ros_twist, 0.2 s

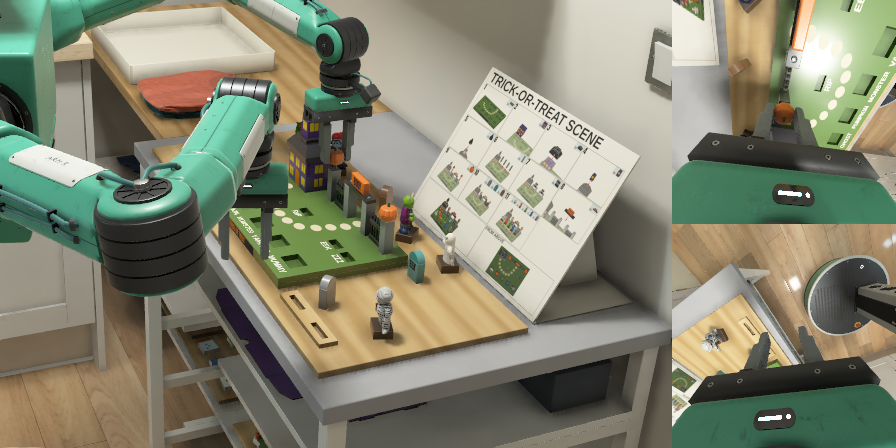R 418 -231 981, 1 0 -100, -100 7 -1, 42. L 618 218 922, 0 0 -100, -97 -26 0, 29. Base. Camera 294 -1576 1709, 16 88 -45, 99 -16 5

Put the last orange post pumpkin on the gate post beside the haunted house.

right_twist: {linear: {x: 0.000, y: 0.000, z: 0.000}, angular: {x: 0.00, y: 0.00, z: 0.00}}
right_gripper: {position: 0.042}
left_twist: {linear: {x: 0.001, y: 0.000, z: -0.024}, angular: {x: 0.00, y: 0.00, z: 0.00}}
left_gripper: {position: 0.000}
cmd_vel: {linear: {x: 0.000, y: 0.000}, angular: {z: 0.00}}
